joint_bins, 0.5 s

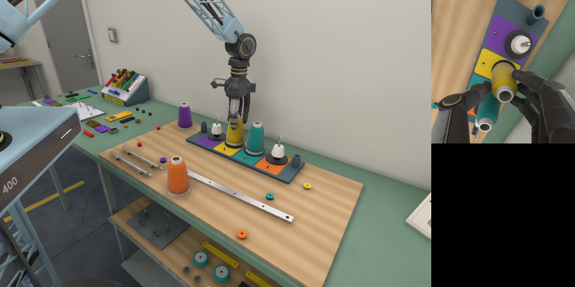R joints -49 47 -15 88 15 47 -45, 645 468 130, 0 0 -100, 29 96 0, 51, tips 0 -35 176, 30 26 177, 0 39 179, -30 25 177. Torso joints 592. Base. Camera 531 -416 526, 3 87 -49, 100 -3 2

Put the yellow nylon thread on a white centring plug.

129 129 129 128 128 127 128 102 128 122 128 128 134 129 128 134 128 128 135 129 128 128 128 128
